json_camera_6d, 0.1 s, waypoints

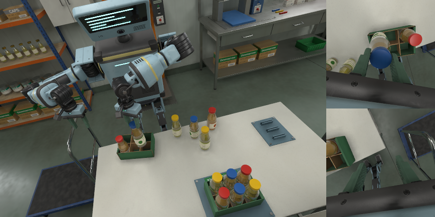R -438 93 938, 16 78 60, -99 9 13, 60. L -142 77 837, 12 78 62, -91 -16 39, 39. Base. Camera 878, -15 -72 -68
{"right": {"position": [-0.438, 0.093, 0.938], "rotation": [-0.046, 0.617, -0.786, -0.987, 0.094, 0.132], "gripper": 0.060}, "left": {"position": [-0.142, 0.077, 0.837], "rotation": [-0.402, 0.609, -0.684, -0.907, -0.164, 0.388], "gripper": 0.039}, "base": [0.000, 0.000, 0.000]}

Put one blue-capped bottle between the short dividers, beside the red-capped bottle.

{"right": {"position": [-0.438, 0.094, 0.939], "rotation": [-0.049, 0.615, -0.787, -0.988, 0.087, 0.129], "gripper": 0.060}, "left": {"position": [-0.189, 0.074, 0.854], "rotation": [-0.477, 0.595, -0.647, -0.871, -0.220, 0.439], "gripper": 0.000}, "base": [0.000, 0.000, 0.000]}
